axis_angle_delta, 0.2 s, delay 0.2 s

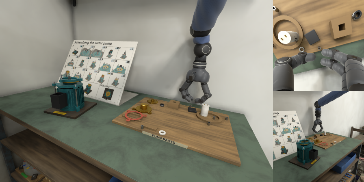R 869 -651 43, 0 0 -100, 57 82 -1, 14, tips 0 -19 158, 15 18 160, -15 17 160. Base. Camera 141 -498 303, 93 20 -30, 22 -97 4

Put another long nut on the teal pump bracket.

position: -0.7 0.6 -1.9; gripper: 1.4; thumb: 0.0 0.0 0.0; index: 0.0 0.0 0.0; middle: 0.0 0.1 0.0
base: 0.0 0.0 0.0
